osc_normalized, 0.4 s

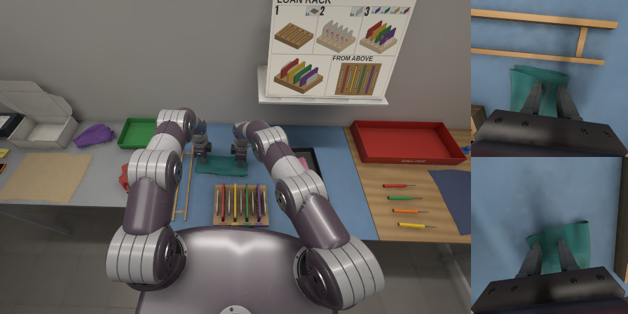R 540 23 816, -4 0 -100, -100 0 4, 33. L 542 205 817, -4 0 -100, 100 0 -4, 31. Base. Head 5 57. Camera 14 7 1678, 54 4 -84, 8 -100 0

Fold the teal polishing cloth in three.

[-0.003, -0.001, -0.012, 0.015, -0.029, 0.001, 0.30, -0.003, 0.000, -0.031, 0.000, -0.012, 0.000, 0.34, 0.000, 0.000, 0.000, 0.000, 0.000]
